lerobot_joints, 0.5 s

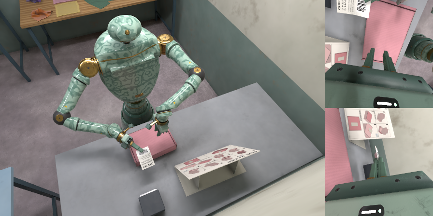R joints 49 54 -82 112 -42 -36 -144, 528 -144 985, 85 51 -12, 16 -3 99, 0. L joints 96 13 -96 84 121 -89 5, 480 -17 1022, -1 -18 -98, -100 3 0, 25. Torso joints 374. Base. Camera 935 -220 2039, -49 25 -84, 44 90 1
{"right_j1.pos": 49.3, "right_j2.pos": 53.9, "right_j3.pos": -81.5, "right_j4.pos": 111.6, "right_j5.pos": -41.5, "right_j6.pos": -35.9, "right_j7.pos": -144.3, "right_grip.pos": 0, "left_j1.pos": 95.8, "left_j2.pos": 12.9, "left_j3.pos": -95.7, "left_j4.pos": 84.5, "left_j5.pos": 121.2, "left_j6.pos": -89.4, "left_j7.pos": 5.2, "left_grip.pos": 23, "t1.pos": 374.0, "forward.pos": 0.0, "left.pos": 0.0, "turn_left.pos": 0.0}

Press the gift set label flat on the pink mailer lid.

{"right_j1.pos": 43.5, "right_j2.pos": 54.0, "right_j3.pos": -84.8, "right_j4.pos": 124.5, "right_j5.pos": -36.2, "right_j6.pos": -48.4, "right_j7.pos": -151.0, "right_grip.pos": 2, "left_j1.pos": 95.8, "left_j2.pos": 12.9, "left_j3.pos": -95.7, "left_j4.pos": 84.5, "left_j5.pos": 121.2, "left_j6.pos": -89.4, "left_j7.pos": 5.3, "left_grip.pos": 23, "t1.pos": 374.0, "forward.pos": 0.0, "left.pos": 0.0, "turn_left.pos": 0.0}
